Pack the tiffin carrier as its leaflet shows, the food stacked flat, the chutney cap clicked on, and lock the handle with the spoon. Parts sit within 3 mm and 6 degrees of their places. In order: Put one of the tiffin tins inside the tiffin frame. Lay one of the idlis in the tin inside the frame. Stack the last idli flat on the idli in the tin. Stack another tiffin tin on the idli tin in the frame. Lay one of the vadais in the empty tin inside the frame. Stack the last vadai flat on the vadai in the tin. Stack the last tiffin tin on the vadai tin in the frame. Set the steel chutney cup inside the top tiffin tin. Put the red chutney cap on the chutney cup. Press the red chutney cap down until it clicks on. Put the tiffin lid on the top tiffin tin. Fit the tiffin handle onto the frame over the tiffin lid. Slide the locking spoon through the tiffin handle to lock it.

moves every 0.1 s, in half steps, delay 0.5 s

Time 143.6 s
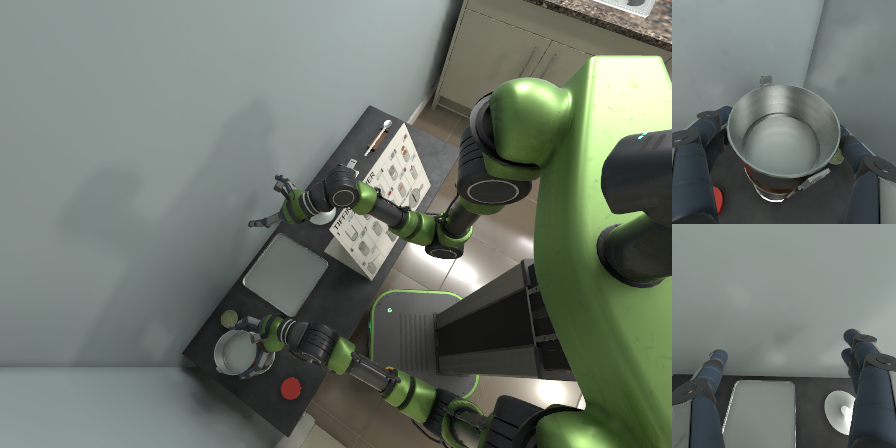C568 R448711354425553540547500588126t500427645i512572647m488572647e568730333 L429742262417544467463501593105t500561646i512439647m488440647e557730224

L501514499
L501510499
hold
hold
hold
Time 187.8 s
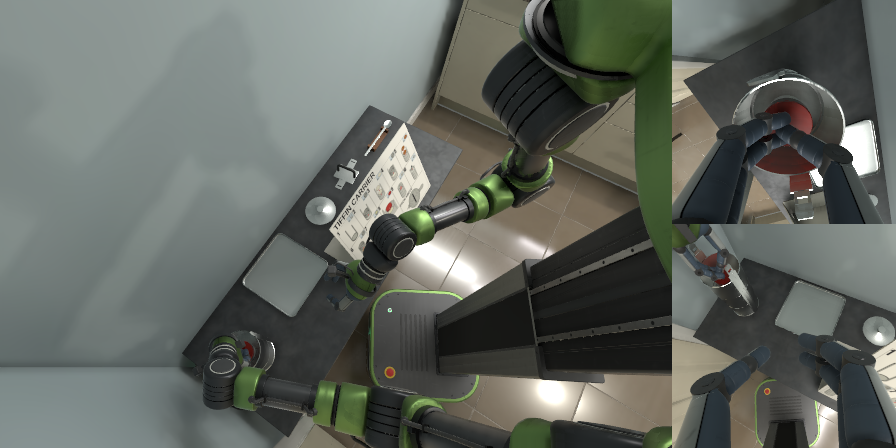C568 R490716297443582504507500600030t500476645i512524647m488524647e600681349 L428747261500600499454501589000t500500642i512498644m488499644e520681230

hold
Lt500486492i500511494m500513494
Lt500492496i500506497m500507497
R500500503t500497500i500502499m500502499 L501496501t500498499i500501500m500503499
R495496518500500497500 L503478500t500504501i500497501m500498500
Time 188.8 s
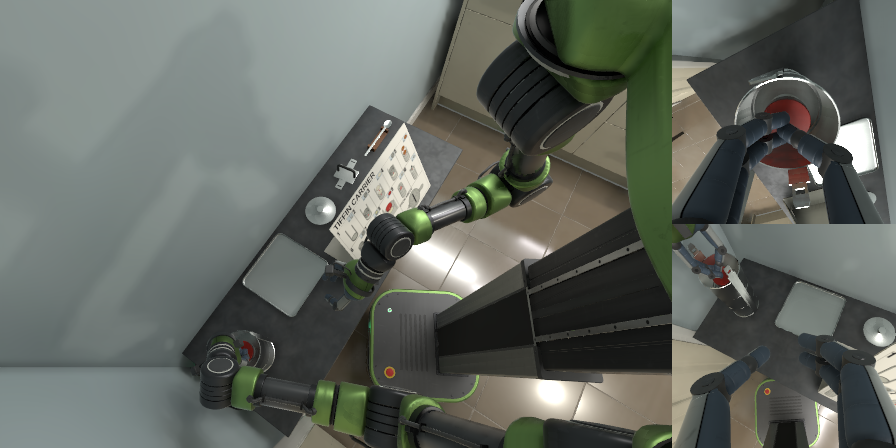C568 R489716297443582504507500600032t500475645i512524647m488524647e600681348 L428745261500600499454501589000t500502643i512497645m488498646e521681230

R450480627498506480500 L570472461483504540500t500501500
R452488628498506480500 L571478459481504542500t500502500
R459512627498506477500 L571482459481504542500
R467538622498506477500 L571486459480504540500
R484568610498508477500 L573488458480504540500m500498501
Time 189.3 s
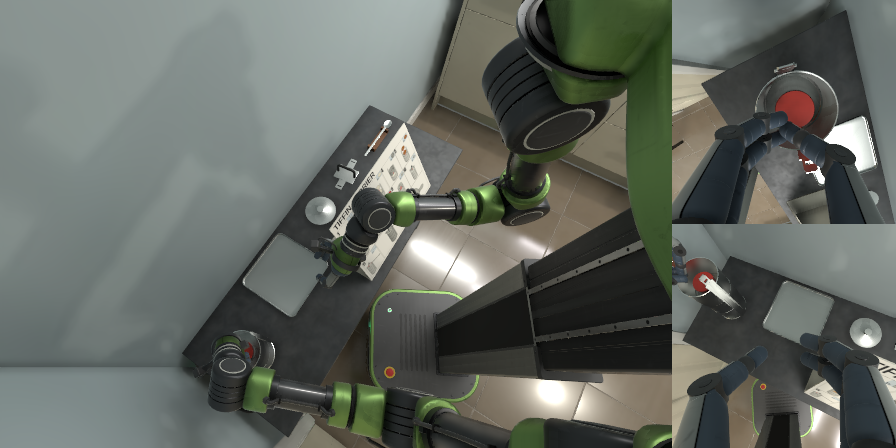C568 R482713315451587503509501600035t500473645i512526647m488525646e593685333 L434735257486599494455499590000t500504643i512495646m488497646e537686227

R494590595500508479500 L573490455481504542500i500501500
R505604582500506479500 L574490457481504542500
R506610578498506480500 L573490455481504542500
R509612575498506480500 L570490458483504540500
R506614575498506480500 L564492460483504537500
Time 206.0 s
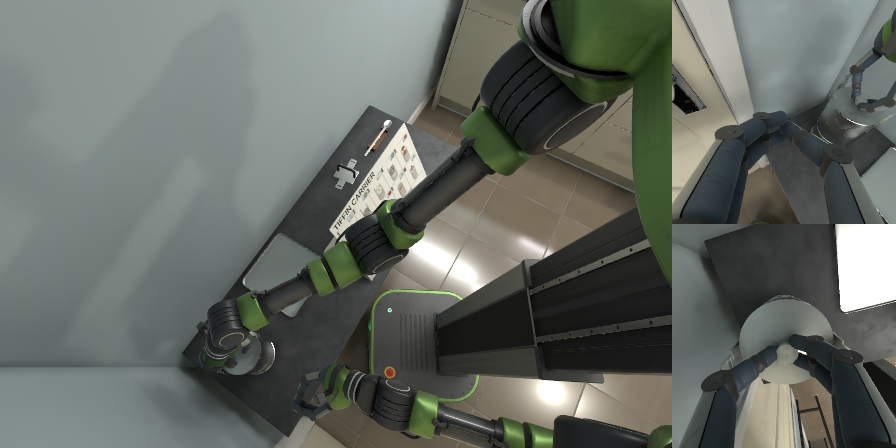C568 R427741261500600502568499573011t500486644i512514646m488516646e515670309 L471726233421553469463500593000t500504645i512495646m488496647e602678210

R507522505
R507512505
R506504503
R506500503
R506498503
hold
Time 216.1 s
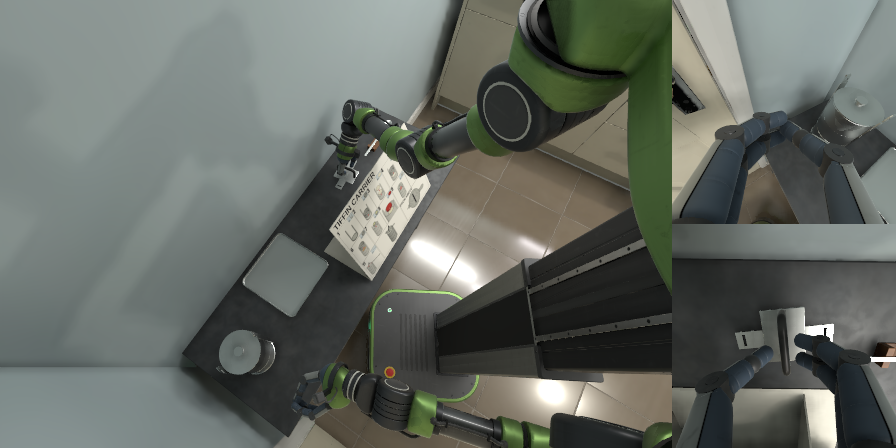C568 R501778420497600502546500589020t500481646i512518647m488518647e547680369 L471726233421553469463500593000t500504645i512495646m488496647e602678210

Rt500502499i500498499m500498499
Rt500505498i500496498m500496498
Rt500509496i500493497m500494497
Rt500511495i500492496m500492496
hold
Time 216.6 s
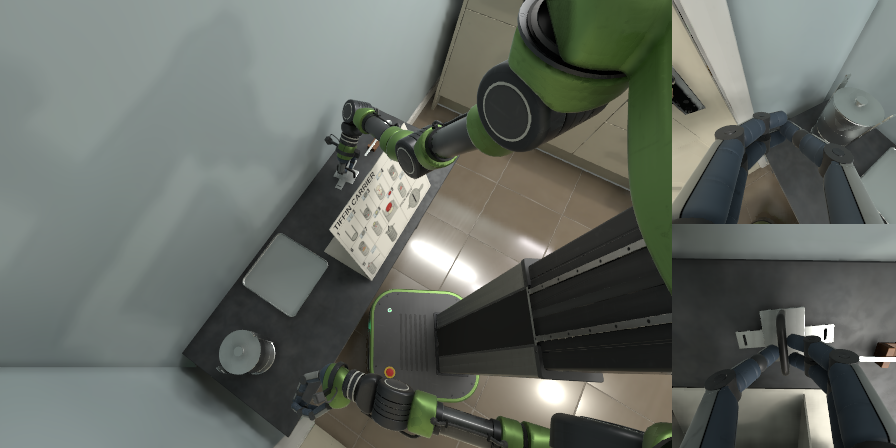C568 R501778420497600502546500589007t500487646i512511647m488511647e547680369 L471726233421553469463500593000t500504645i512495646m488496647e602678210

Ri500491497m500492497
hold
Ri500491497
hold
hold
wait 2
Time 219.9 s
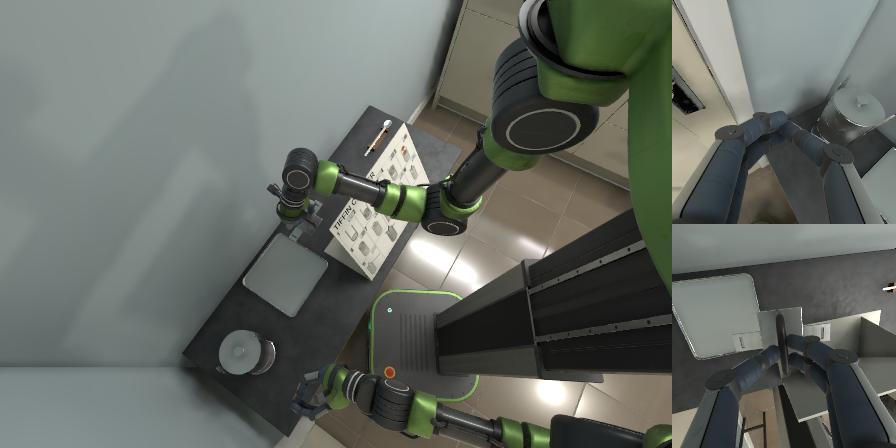C568 R467724343506598518561482577005t500488645i512510647m488511647e557689334 L470726233421553469463500593000t500504645i512495646m488496647e602678210

R466438388487506506500
R462440394487504506500
R461442400488504505500
R464450416490502504500
R471458432491502502500
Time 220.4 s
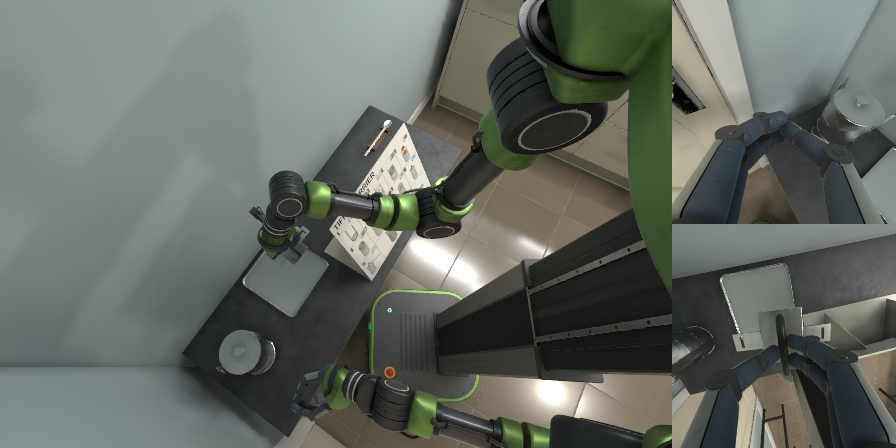C568 R460712320501599512565490575005t500488645i512510647m488510647e550688332 L470726233421553469463500593000t500504645i512495646m488496647e602678210

R480468451494502503500
R487478468494502503500
R495488483
hold
hold
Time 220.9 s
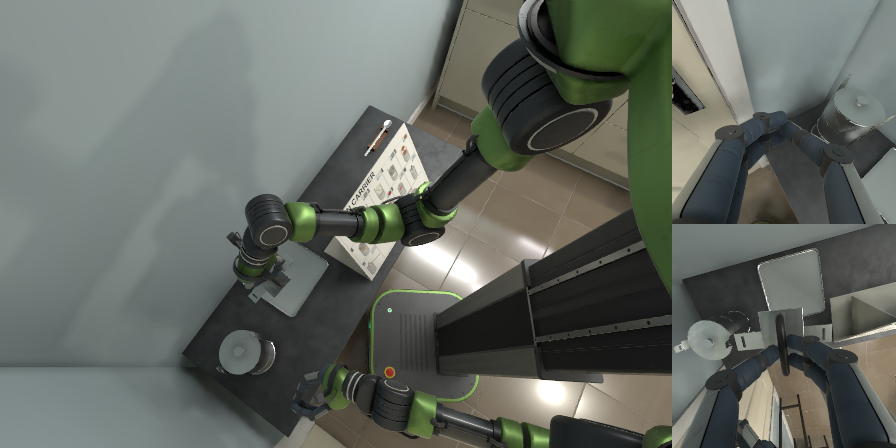C568 R452700300498600505567498574005t500488646i512510647m488510647e539685327 L470726233421553469463500593000t500504645i512495646m488496647e602678210

R501498501
hold
hold
hold
R504498502
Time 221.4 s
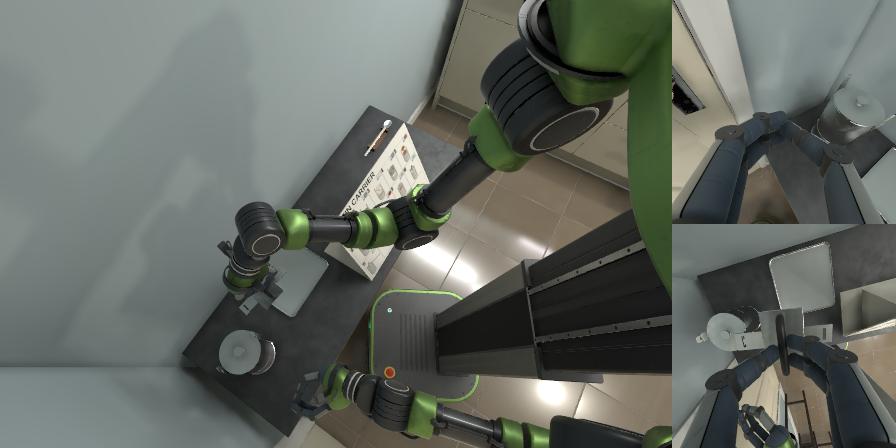C568 R450698295497600502568500574005t500488646i512510647m488510647e536684325 L471726233421553469463500593000t500504645i512495646m488496647e602678210

R504498504
hold
hold
hold
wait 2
R503506500e499506499 L503506500e499506501
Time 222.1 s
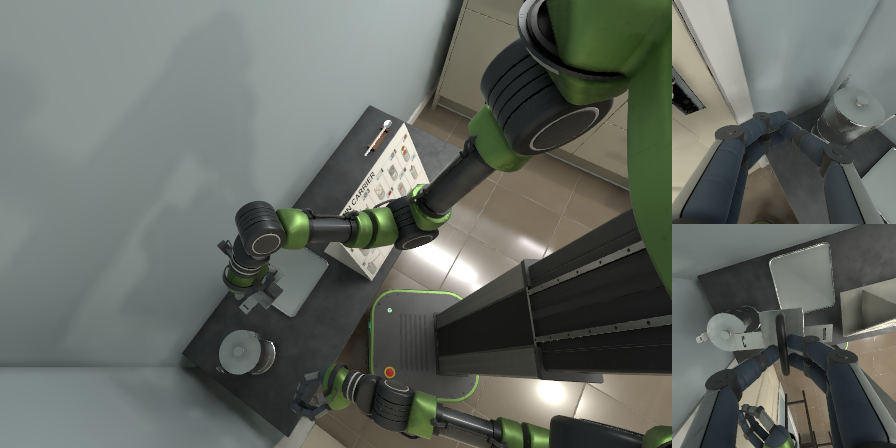C568 R450698296497600502568500574005t500488646i512510647m488510647e536684326 L470726233421553469463500593000t500504645i512495646m488496647e602678210

R503520500e499520499 L503520500e499520501
R503538500e500538500 L503538500e499538501
R503554500e503550500 L501554501e499550501
R503562500e504554502 L500562500e497554503
R503558500m500492497e503552500 L501558501e499554501
R503554500e500552500 L503554500e499552501
R503548500e499552499 L503550500e500552500
R503548500e497552500 L503548500e501552501
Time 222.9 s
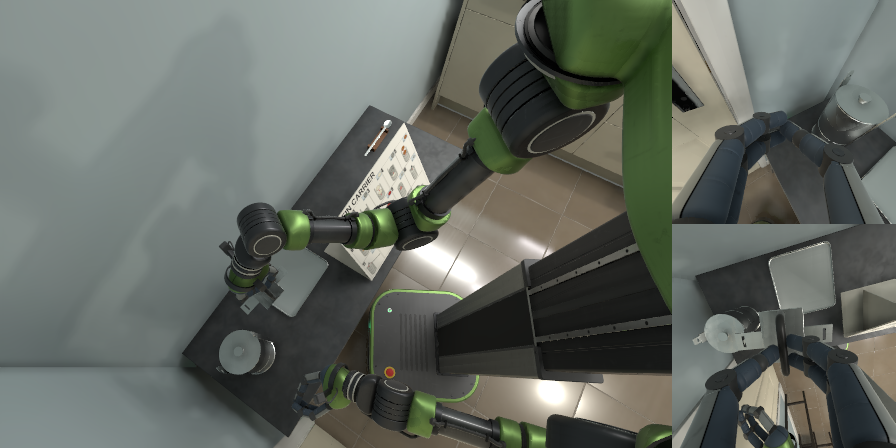C568 R450703296497600502568500574005t500488646i512510647m488510647e537689326 L471732233421553469463500593000t500504645i512495646m488496647e602683210

R501538501e493550498 L503540500e501552501
R501524501e493536498 L501524501e503538500
hold
hold
L503500500
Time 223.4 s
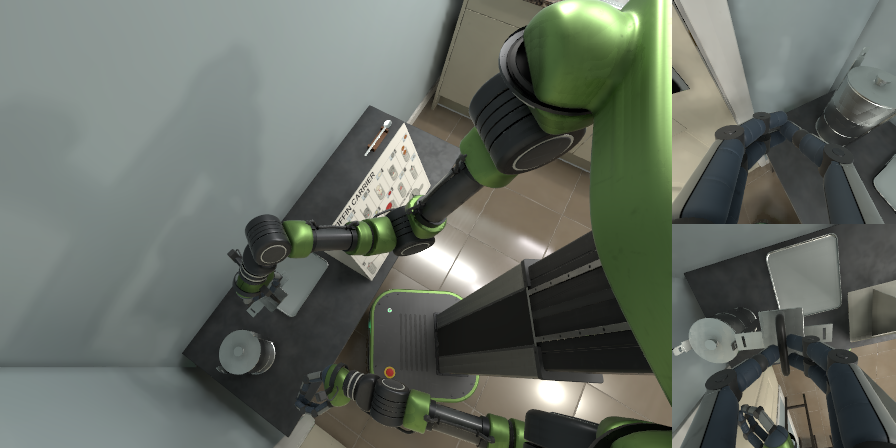C568 R450715296498600502568500574005t500488645i512510647m488510647e537701326 L470743233421553469463500593000t500504645i512495646m488496647e601694210

hold
hold
hold
hold
R495494483
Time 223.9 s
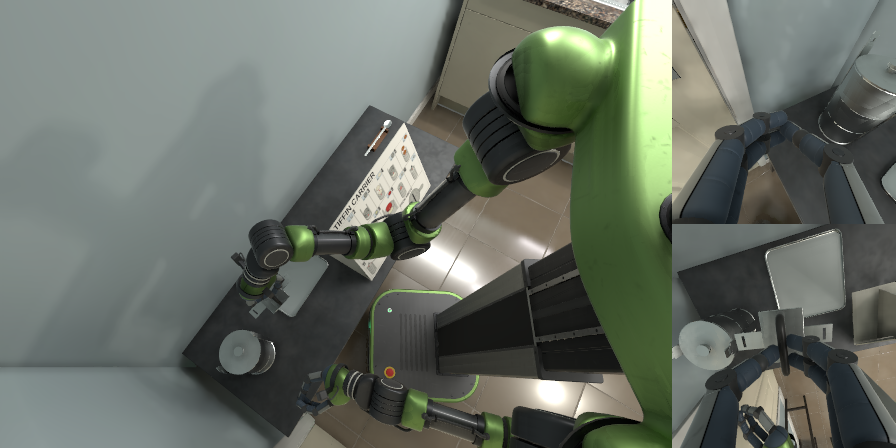C568 R450719296497600502568500574005t500488646i512510647m488510647e537705326 L470747233421553469463500593000t500504645i512495646m488496647e602699210

R486488464
R472480436
R461478416
R455482397
R453488389
R453500389
R455508397
R462514413
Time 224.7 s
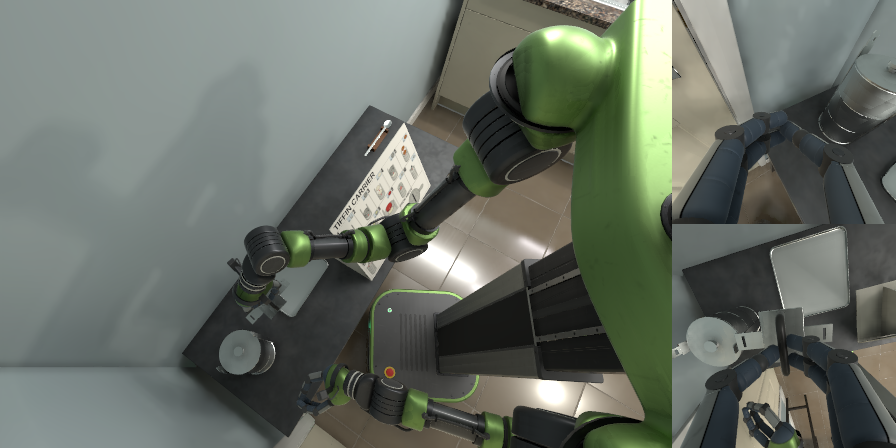C568 R446717287498600502568500574005t500488646i512510647m488510647e531703322 L470747233421553469463500593000t500504645i512495646m488496647e602699210

R469514431
R480512451
R487508468
R495504486
hold
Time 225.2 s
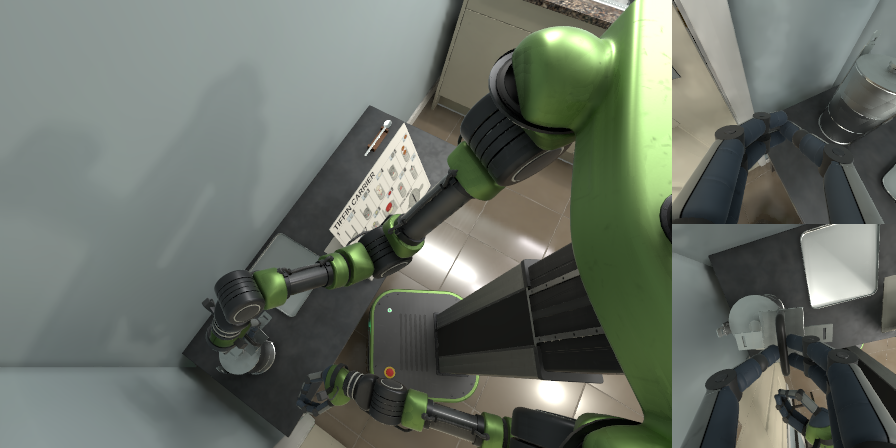C568 R436717266498600503568499574005t500488646i512510647m488510647e520695310 L470747233421553469463500593000t500504645i512495646m488496647e602699210

hold
hold
hold
hold
hold
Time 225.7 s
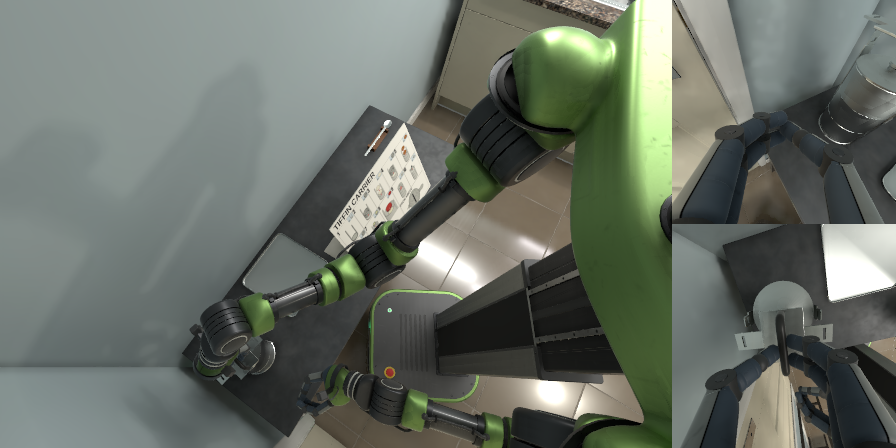C568 R432719257498600502568500574005t500488646i512510647m488510647e517692307 L470747233421553469463500593000t500504645i512495646m488496647e602699210

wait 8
Rt500510496i500490495m500493498
hold
hold
hold
hold
hold
R492502512501500501500
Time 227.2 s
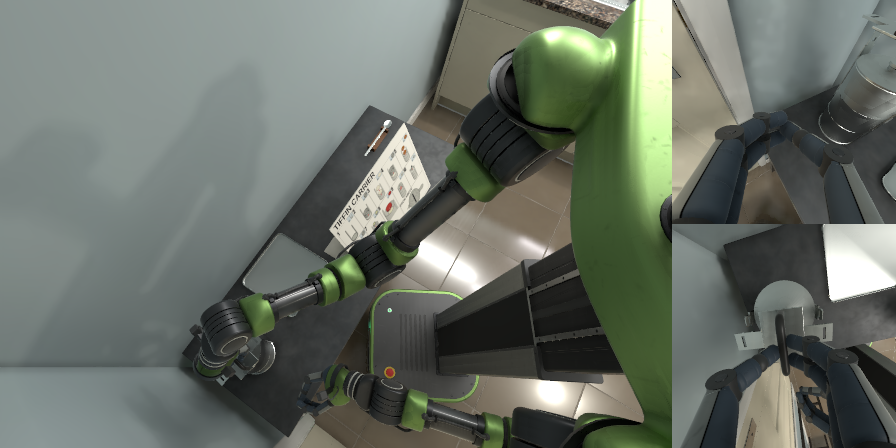C568 R432719257497600502568500574005t500488645i512510647m488511647e517692307 L470747233421553469463500593000t500504645i512495646m488496647e602699210

R483504523501502501500
R479510527
R482512525500502503500
R491514517
R497512508
R503512503500502500500
R501512501
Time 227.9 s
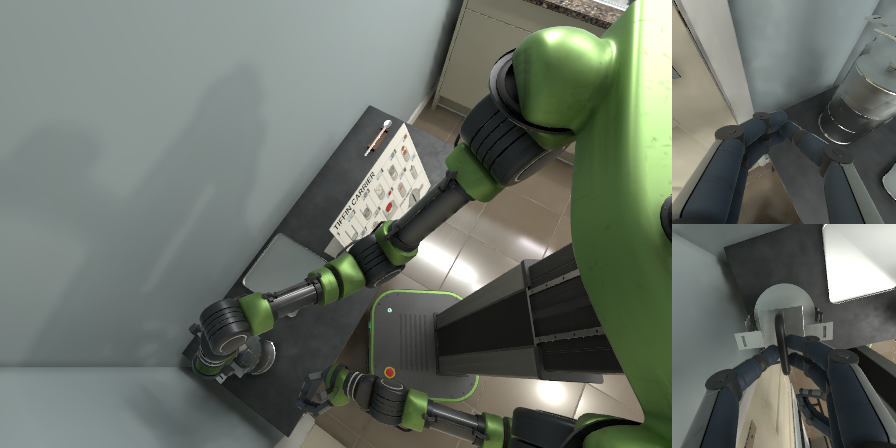C568 R430720259497600503568500573005t500488645i512510646m488511647e516692308 L470747233421553469463500593000t500504645i512495646m488496647e602699210

R501516501
R503522503i500492497m500492497
R504526504
R506528503
Rm500494497
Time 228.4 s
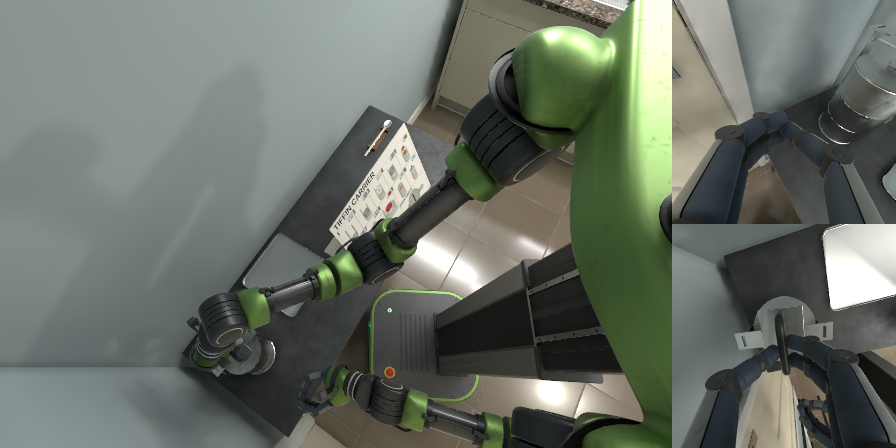C568 R428723261496600503569501572005t500488646i512510646m488511647e517692309 L470747233421553469463500593000t500504645i512495646m488496647e602699210

R504506502t500504498i500497499m500496498
hold
R501498501m500497499
Rt500494503i500501502m500501502
Rt500496502i500503502m500502502
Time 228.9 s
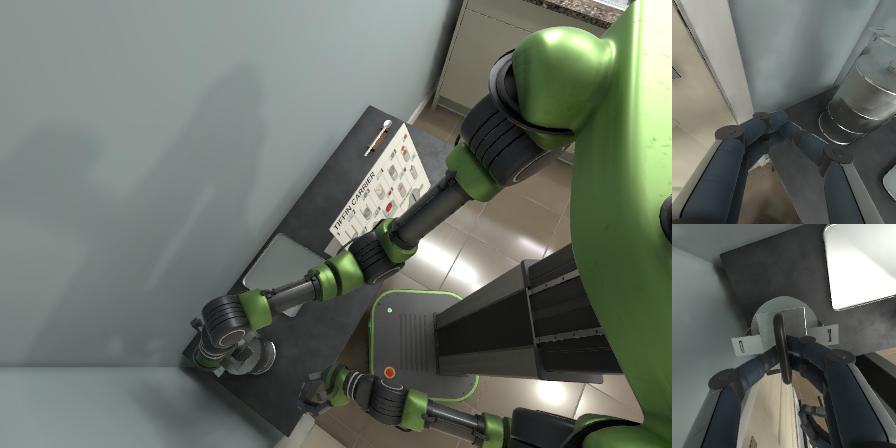C568 R428728261497600503569500572000t500495643i512504644m488504645e518693309 L470747233421553469463500593000t500504645i512495646m488496647e602699210

Rt500501500i500499500m500499500
Rt500508497i500495498m500495498
Ri500494497
R504486502i500494497m500495498
R504468502t500506498
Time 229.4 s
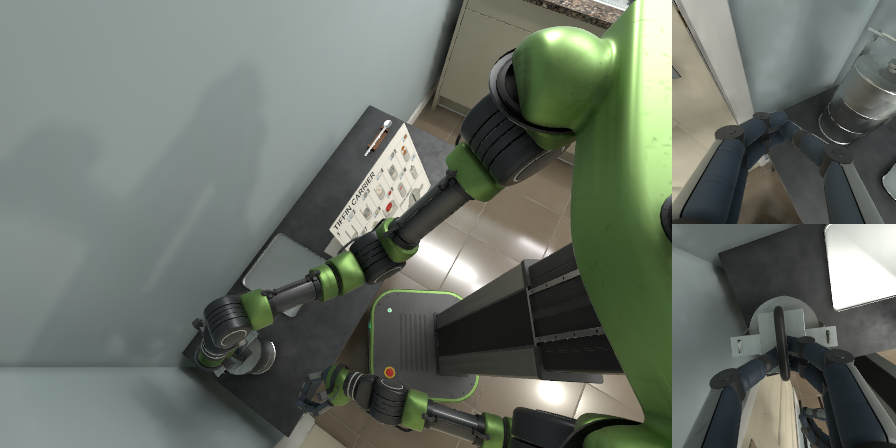C568 R428728261496600503569500572000t500493644i512505646m488505646e518693309 L470747233421553469463500593000t500504645i512495646m488496647e602699210

R509458498501500501500i500495498
R516464488503500503500
R525482483503500503500i500495498m500495498
R528496480503500503500
R522502488
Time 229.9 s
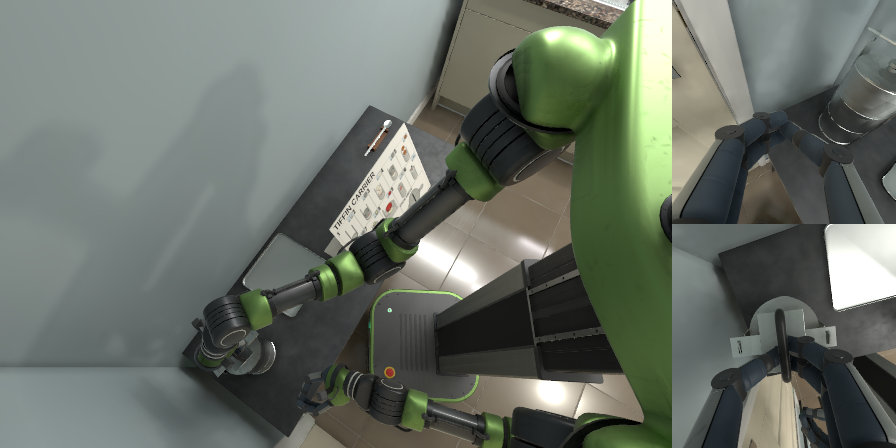C568 R428727261496600503569500572000t500495643i512504645m488503645e518693309 L470747233421553469463500593000t500504645i512495646m488496647e602699210

R513504494
R507502499
hold
hold
hold
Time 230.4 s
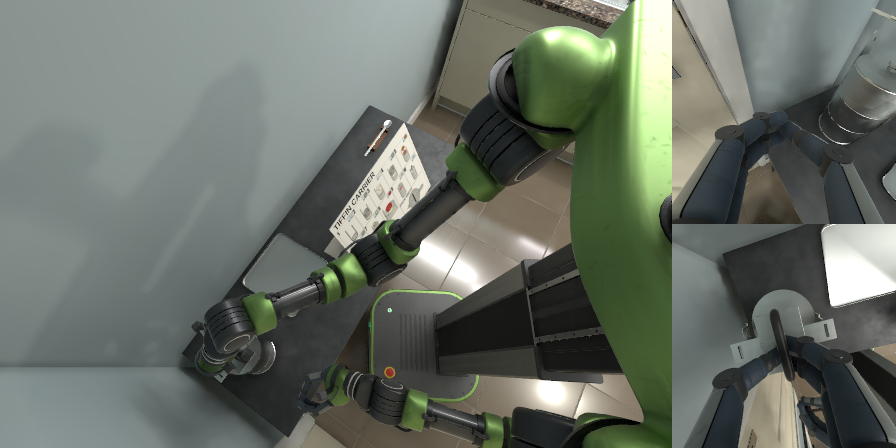C568 R432723258494600505569500572000t500496644i512504645m488503645e519694308 L470747233421553469463500593000t500504645i512495646m488496647e602699210

hold
hold
hold
hold
hold
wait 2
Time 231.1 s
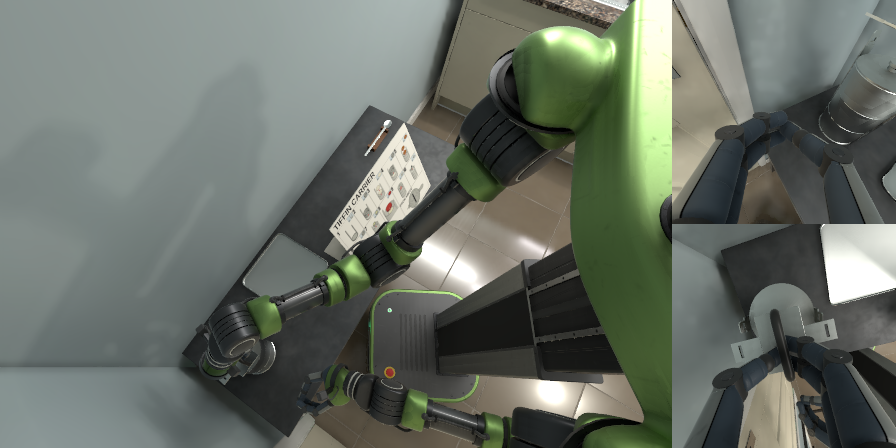C568 R433723258495600505569500572000t500496644i512504645m488503645e520694308 L470747233421553469463500593000t500504645i512495646m488496647e602699210

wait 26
R500498503504504504500
R497500506507508507500
R494502505509510510500
R493502507509512510500
R494502505511512512500
R494502505511512512500
R494502505511512512500
R495504507509510510500i500494498
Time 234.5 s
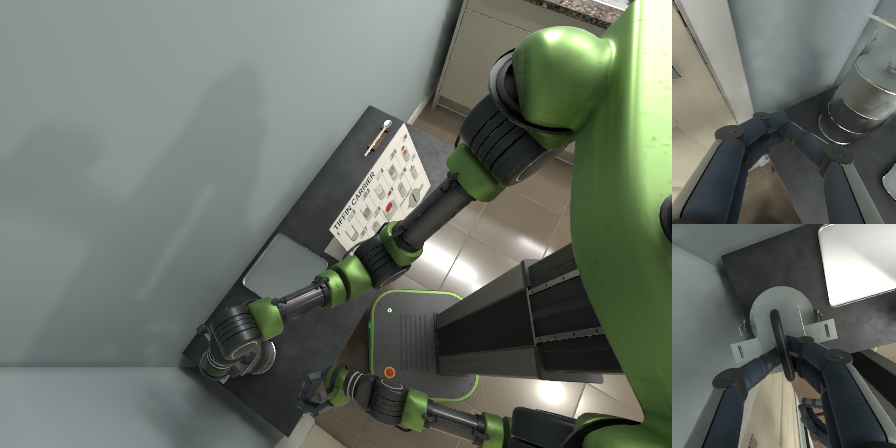C568 R432724258492599508572500570000t500496644i512504645m488503645e521694307 L470747233421553469463500593000t500504645i512495646m488496647e602699210

R497508506
R500514503503504503500
R500514503t500506497
R503516503
R503518503
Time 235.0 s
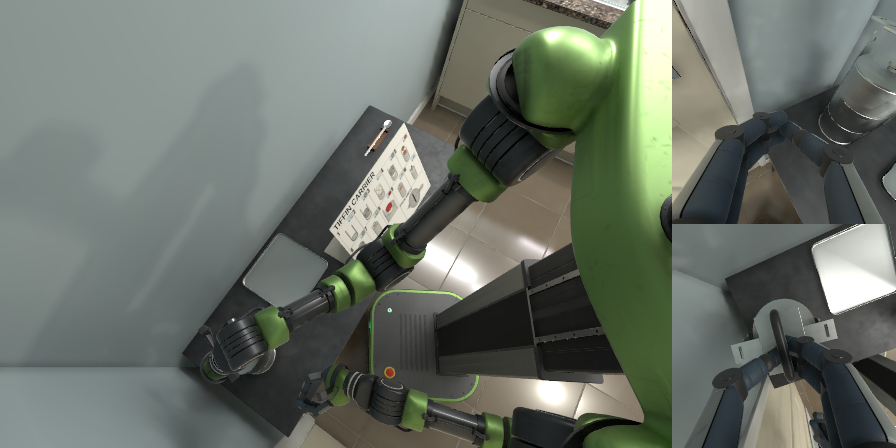C568 R430725259485597517578501563000t500496644i512504645m488503645e522695305 L470747233421553469463500593000t500504645i512495646m488496647e602699210

R504522502
R503524500
R503522500
R501514501
hold
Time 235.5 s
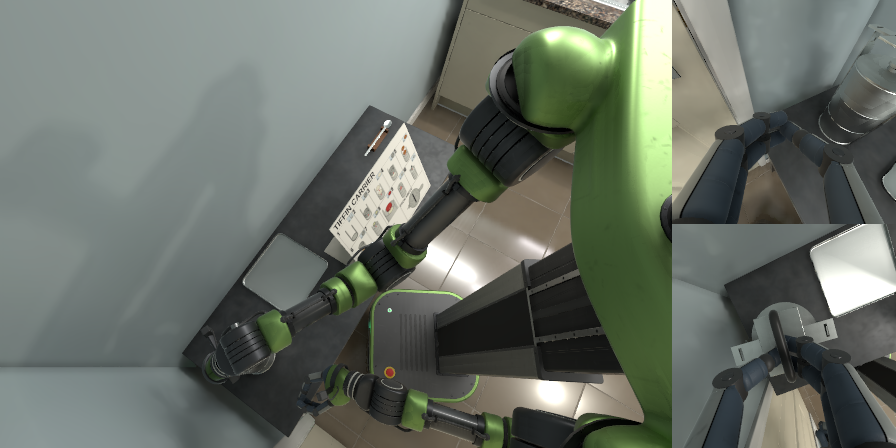C568 R429729260484597518579501562000t500496644i512503646m488503645e523695305 L470747233421553469463500593000t500504645i512495646m488496647e602699210

R503500503
hold
hold
hold
hold
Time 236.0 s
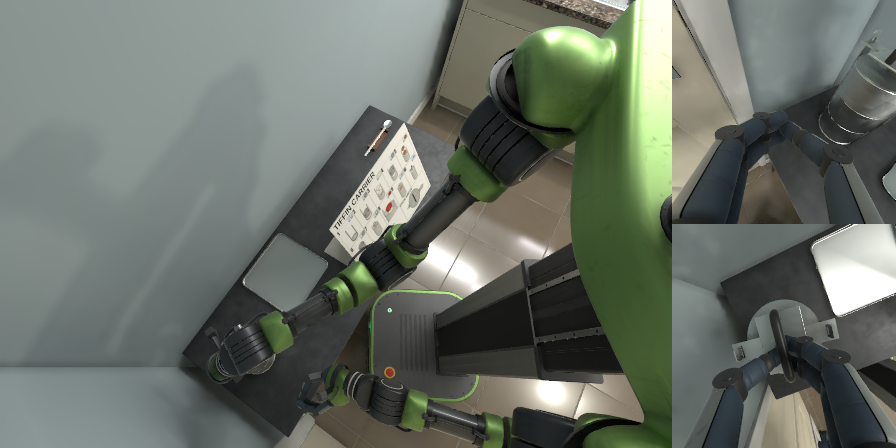C568 R429732260484597518579501562000t500496644i512503646m488503645e524696306 L470747233421553469463500593000t500504645i512495646m488496647e602699210

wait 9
Rt500505498i500495498
Rt500499499i500501499m500501499
Rt500490501i500511501m500510501
Rt500484502i500516501m500516501
Rm500515501
hold
Ri500504500
hold
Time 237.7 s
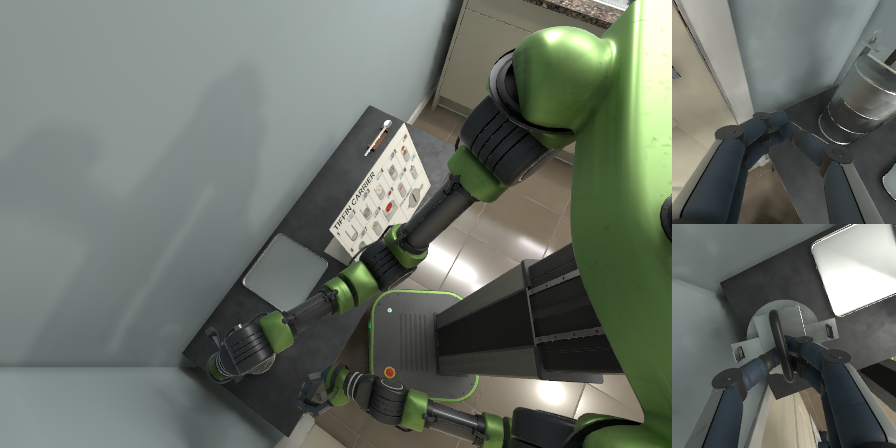C568 R429732260484597518579501562000t500491644i512508646m488508646e524696306 L470747233421553469463500593000t500504645i512495646m488496647e602699210

hold
hold
hold
hold
hold
hold
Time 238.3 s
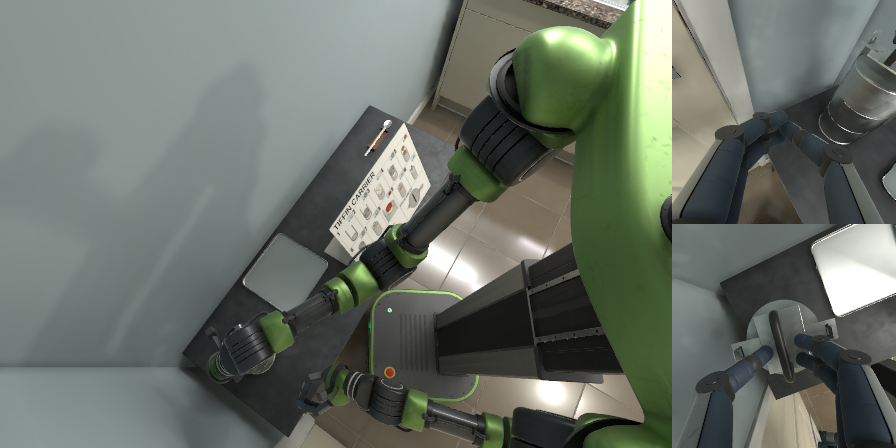C568 R429732260484597518579501562024t500479646i512520646m488520646e524696306 L470747233421553469463500593000t500504645i512495646m488496647e602699210

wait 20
R501478501t500493500i500506500m500506500 L493484501500504500500
R504456504 L480464502500510500500
R512430525505496506500t500495500 L463436504500516500500
R526420549511492512500 L450416505500522500500
R539420578518486519500 L439400504500528500500
R548428597522484524500 L436392504500530500500
R554444610524482527500 L433390504499530501500
R558460617526484528500 L433390504499530501500
R560476622526484528500 L435396503500528500500
R559490624526484528500 L440402503500526500500
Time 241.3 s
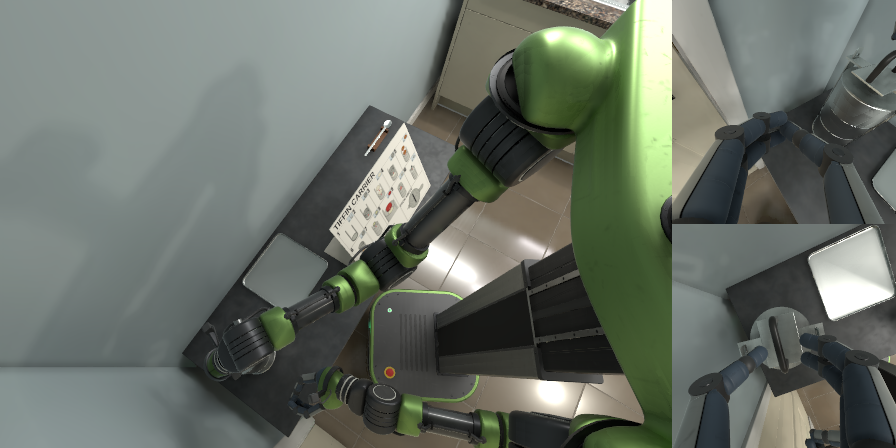C568 R431721264479595521577502564036t500473646i512526647m488526646e527698308 L464737233419553477472500596000t500504645i512495646m488496647e598702218

R559498624524482527500 L450416502500522500500
R559500624524482527500 L460430501500518500500
R561500626524484527500 L472450502500514500500
R562502625524484527500 L482466501500510500500
R559504625526484525500 L491482502
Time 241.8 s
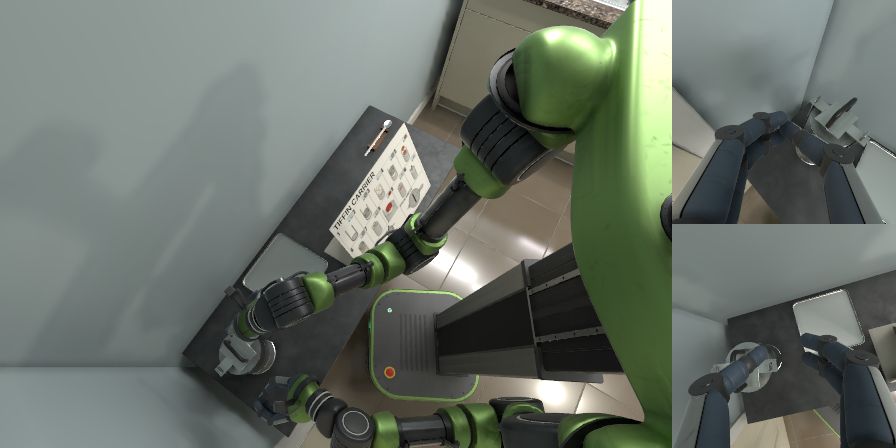C568 R442711289457584533567505574036t500473646i512526647m488526646e546707322 L449714234415553495494500600000t500504645i512495646m488496647e578708224

R556504627525480521500
R549504628523478514500
R543506631522476504500
R537506629522472494500 L501500499
R530508627522468485500
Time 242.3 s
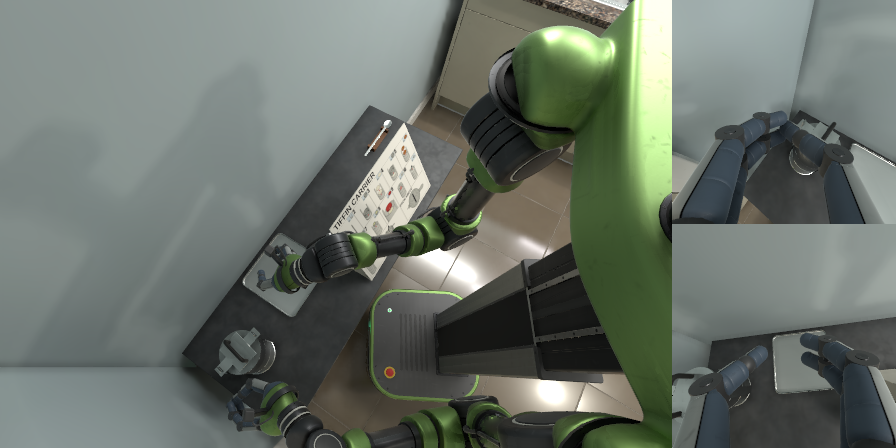C568 R454711316437567539555504583036t500473646i512526647m488526646e576710336 L441702235415553505506500600000t500504645i512495646m488496647e564710223

R525510626522468480500
R527516627519470477500
R531526629517474477500
R537536626512478481500
R541546622511484485500
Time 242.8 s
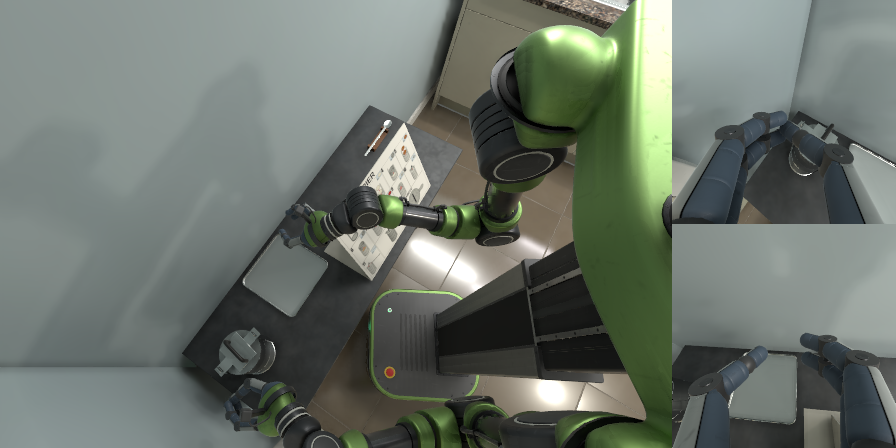C568 R464712346427558536537490592036t500473646i512526647m488526646e592707328 L441701235415553506507500600000t500504645i512495646m488496647e563710223

R545552618509488489500
R548556615508490490500
R548558615508492490500
R547558614508492490500
R547558614508492490500
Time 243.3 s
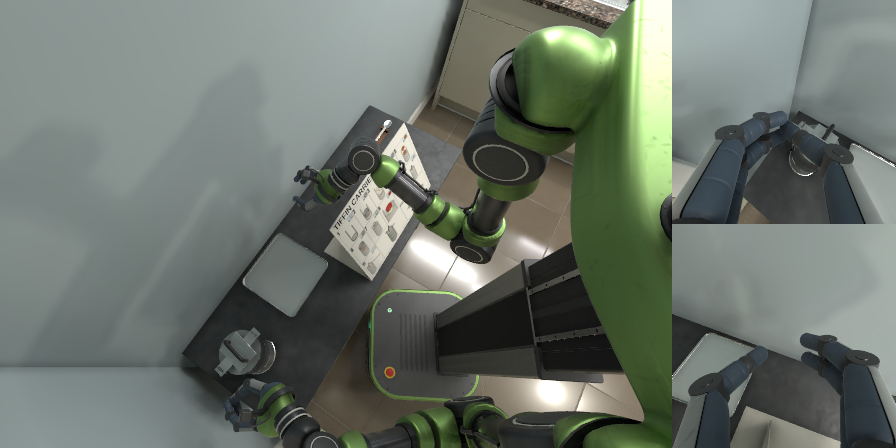C568 R470718371429564529517476596036t500473646i512526647m488526646e576709325 L441701235415553506507500600000t500504645i512495646m488496647e563710223

R549558613506492489500
R549556613505492490500
R549556613506492492500
R549556613506492492500
R549558613508492490500
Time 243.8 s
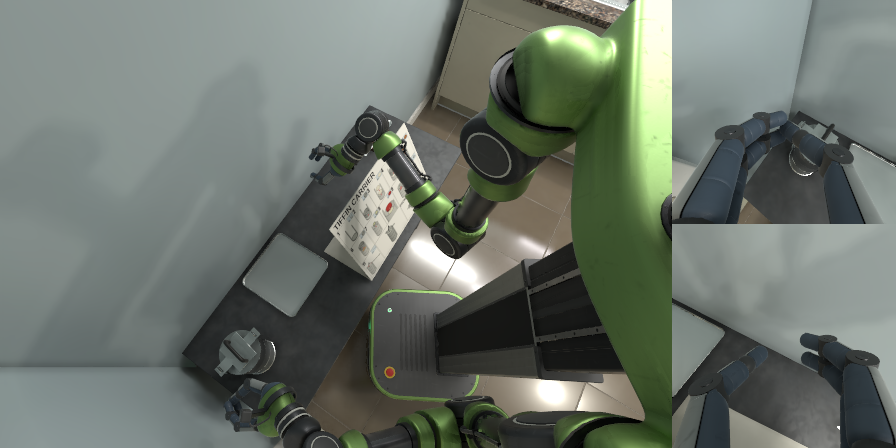C568 R481731398431568526506469595036t500473646i512526647m488526646e567710331 L441701235415553506507500600000t500504645i512495646m488496647e563710223

R550556611508490488500
R557556607509486486500
R568552601512482484500
R581550589515478481500
R590546578518474475500
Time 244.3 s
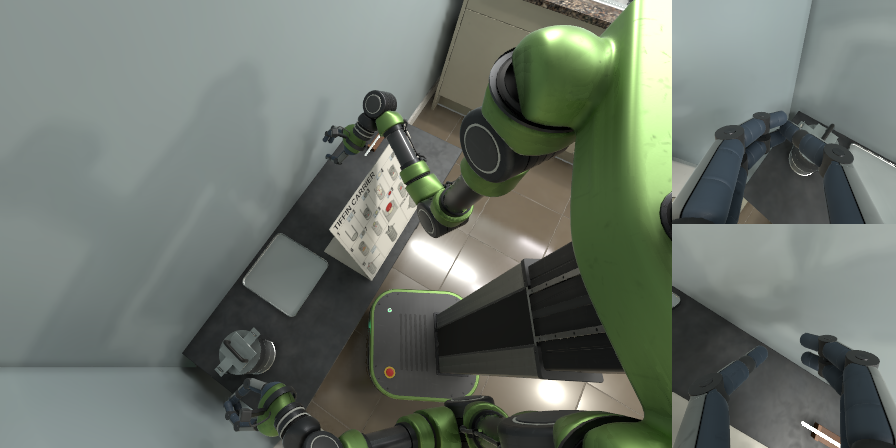C568 R490743421433570525499466594036t500473646i512526647m488526646e560709347 L441701235415553506507500600000t500504645i512495646m488496647e563710223

R595542565518470473500
R595538560520468471500
R595536554520468471500
R595536554523468471500
R595538554521468470500
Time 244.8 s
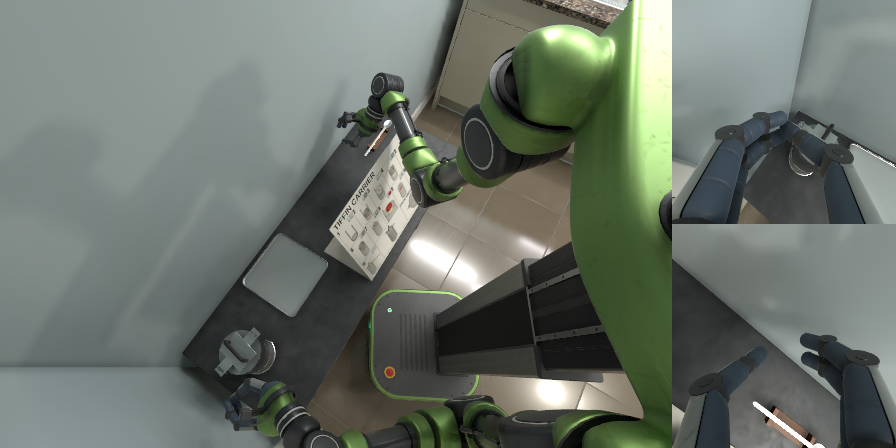C568 R504755443438575522483459590036t500473646i512526647m488526646e558704364 L441701235415553506507500600000t500504645i512495646m488496647e563710223

R594538555521468473500
R591536552518470473500
R587534548520472474500
R576528542517476477500
R564524534515478481500
